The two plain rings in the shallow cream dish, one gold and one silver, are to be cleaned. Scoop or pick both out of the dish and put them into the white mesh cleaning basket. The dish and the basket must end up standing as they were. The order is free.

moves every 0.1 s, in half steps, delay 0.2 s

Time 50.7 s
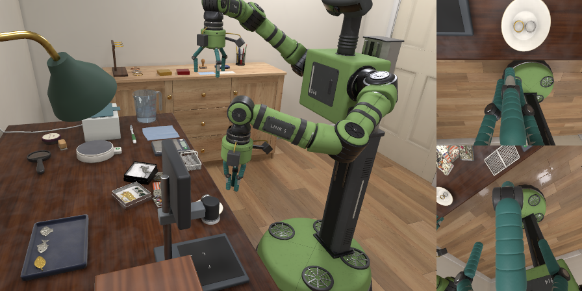C524 R496561534500600500469500595102e533518592 L510623450497600502427496568013e582580440

L431572509
L457558506496498498500
L479538503
hold
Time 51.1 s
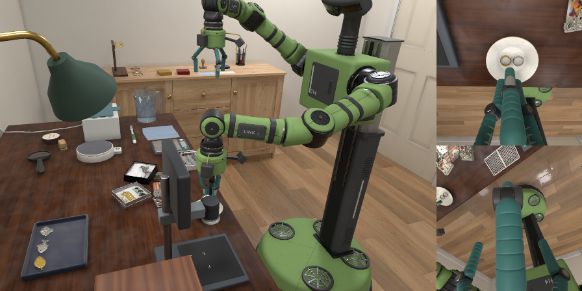C524 R495561534500600500469500595102e533518592 L495635452500600501426500567013e564578459

hold
hold
hold
L498502499
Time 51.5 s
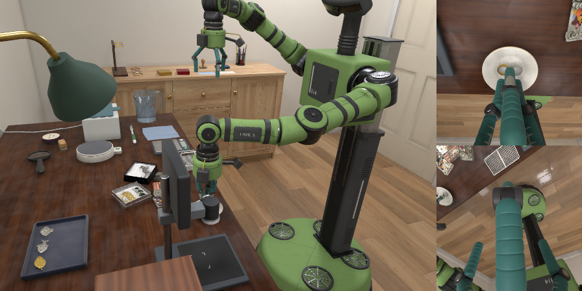C524 R496561534500600500469500595102e533518592 L494637452500600500426500567013e563578461

hold
hold
hold
hold
L500502500
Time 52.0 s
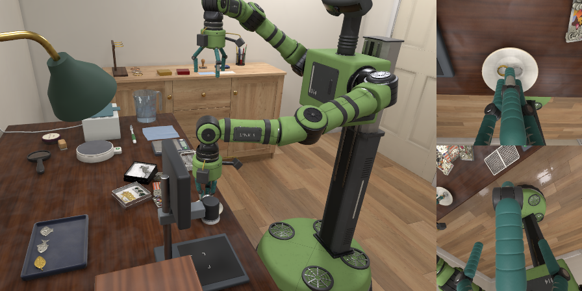C524 R496561534500600500469500595102e533518592 L494637452500600500426500567013e563578461

L500506500
L499510502
L499514502
L499514502
L498514499
L498514499
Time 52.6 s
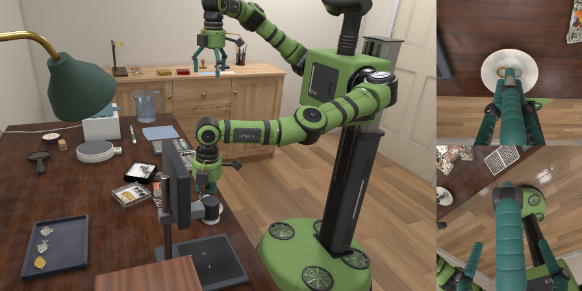C524 R496561534500600500469500595102e533518592 L493639452500600500426500567013e563579462

L498514499
L497514501
L499514502
L499516502
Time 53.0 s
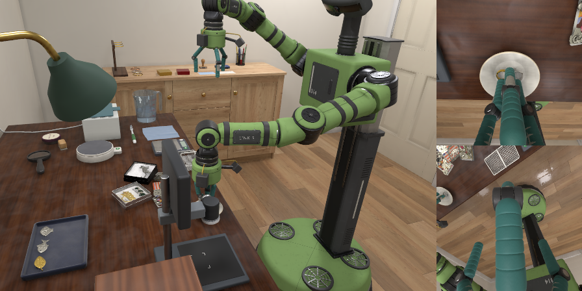C524 R496561534500600500469500595102e533518592 L493641452500600500426500567013e562579463

L500516500
L500514500
L500514500
L500512500
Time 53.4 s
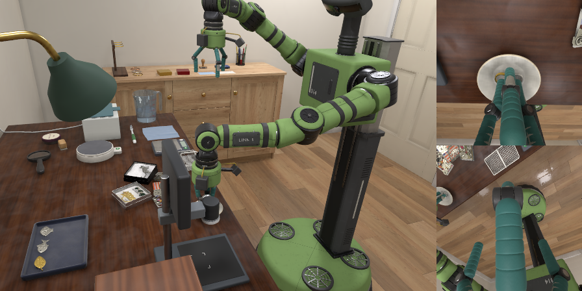C524 R496561534500600500469500595102e533518592 L493643452500600500426500567013e562580464

hold
hold
hold
hold
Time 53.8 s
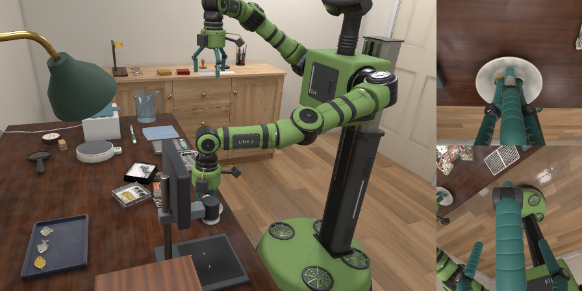C524 R496561534500600500469500595102e533518592 L493645452500600500426500567013e562580465

L500500500500498500487
hold
hold
L500500500500500500500
hold
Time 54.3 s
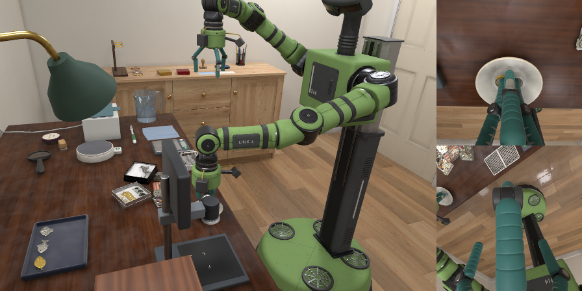C524 R496561534500600500469500595102e533518592 L493645452500600500425500566005e562581465

hold
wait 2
R499500511 L499472502499504502500
R497500525 L497444512499506506500
R494500553 L491418540498512508500
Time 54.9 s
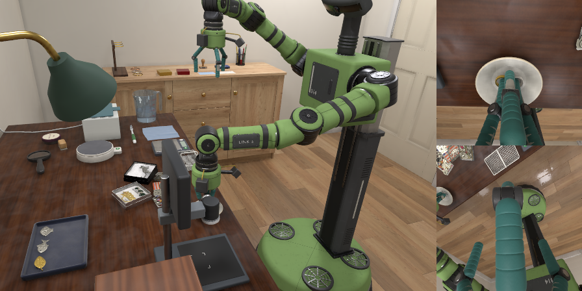C524 R496561534500600500469500595102e533518592 L493645452500600500425500567005e562581465

R493500579 L485410575499514511500e511486472
R488498606 L479422612498518513500
R487500623 L473440638498518513500
R485500631 L470460652498520513500
